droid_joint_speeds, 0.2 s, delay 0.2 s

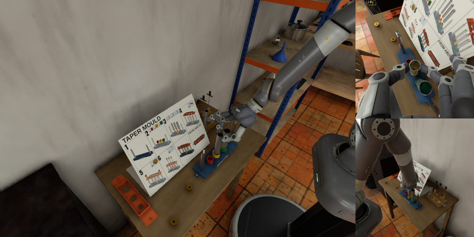R joints 67 29 43 140 77 20 -64, 502 -40 176, 50 40 -77, 63 -77 1, 21, tips 0 -23 175, 30 95 177, 0 21 177, -30 106 172. Torso joints 818. Base. Camera 449 552 822, 30 -65 -69, -91 -41 -1

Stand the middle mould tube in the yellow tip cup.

[0.00, 0.04, 0.01, 0.00, 0.08, -0.04, -0.07, 0.95, 0.000, 0.000, 0.000, 0.000, 0.000, 0.000, 0.000, 0.000, 0.000, 0.000, 0.000, 0.000, 0.000, 0.000, 0.000, 0.00]
